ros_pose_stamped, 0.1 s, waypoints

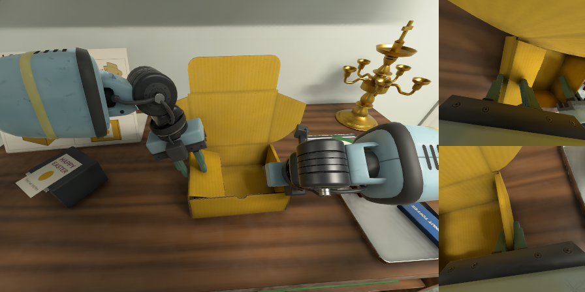R 512 -207 36, 55 -3 -83, -6 -100 0, 9. L 529 4 87, -1 -26 -97, -5 -97 26, 36. Base. Head -8 41. Camera 218 -12 429, 74 -11 -66, -14 -99 0
right_pose: {position: {x: 0.5120, y: -0.2071, z: 0.0356}, orientation: {x: 0.957, y: -0.028, z: 0.289, w: 0.010}}
right_gripper: {position: 0.0092}
left_pose: {position: {x: 0.5291, y: 0.0039, z: 0.0869}, orientation: {x: 0.991, y: -0.025, z: -0.003, w: 0.130}}
left_gripper: {position: 0.0360}
base: {forward: 0.0000, left: 0.0000, turn_left: 0.000}
head: {pan: -0.145, tilt: 0.722}

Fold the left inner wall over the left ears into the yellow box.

right_pose: {position: {x: 0.5125, y: -0.2079, z: 0.0296}, orientation: {x: 0.956, y: -0.027, z: 0.293, w: 0.006}}
right_gripper: {position: 0.0070}
left_pose: {position: {x: 0.5299, y: 0.0089, z: 0.0719}, orientation: {x: 0.999, y: -0.025, z: -0.002, w: 0.047}}
left_gripper: {position: 0.0196}
base: {forward: -0.0002, left: 0.0000, turn_left: 0.000}
head: {pan: -0.148, tilt: 0.724}
